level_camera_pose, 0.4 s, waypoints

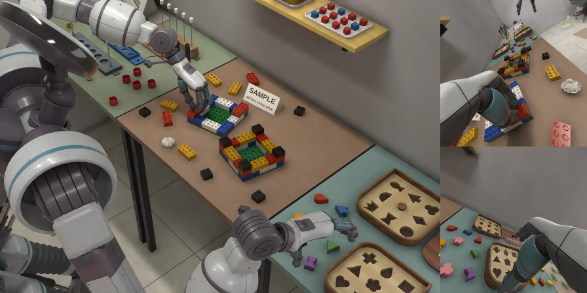R 240 1092 814, 35 93 14, 86 -38 33, 119, tips 21 -14 152, 30 130 154, 6 130 155. L -97 1215 1523, 6 100 -3, -83 7 55, 7, tips 21 -47 152, 30 -75 155, 6 -73 155. Base. Camera 1281, 0 68 73, 100 1 0
R560773454535593514586462533119t500500500i500500500m500500500 L476804631506600497417507555007t500500500i500500500m500500500 B500500500

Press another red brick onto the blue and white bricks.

R561773454535593514587463533119 L476808631507600495417508555011t500506503i500502500
